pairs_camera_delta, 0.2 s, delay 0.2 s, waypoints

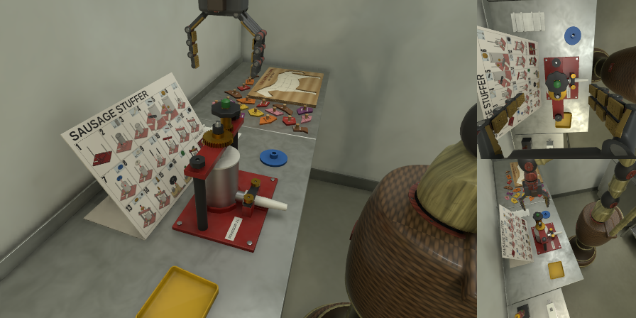R -32 -200 637, -1 81 58, 95 19 -24, 132. Camera 560, 2 -81 -58

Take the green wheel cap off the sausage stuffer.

position x=+1 y=+4 z=+2 rotation rx=-0.4 ry=+0.5 rz=+0.0 grip=-40
